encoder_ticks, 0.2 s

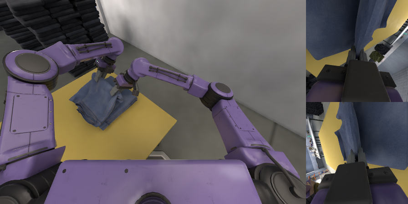R joints 80 7 100 80 -54 -66 44, 451 208 903, -19 73 -66, 54 -48 -69, 12. L joints 114 19 43 63 -19 -140 -55, 553 320 903, -37 61 -70, -54 48 69, 14. Torso joints 641. Base. Head 0 58. Camera 119 0 1342, 53 0 -85, 0 -100 0
2953,2125,3184,2957,1429,1298,2544,12,3340,2265,2542,2770,1830,452,1427,14,641,0,0,2048,2047,2707

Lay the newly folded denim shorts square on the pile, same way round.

2947,2132,3185,2953,1435,1294,2531,6,3325,2249,2544,2741,1831,449,1422,9,641,0,0,2048,2047,2707
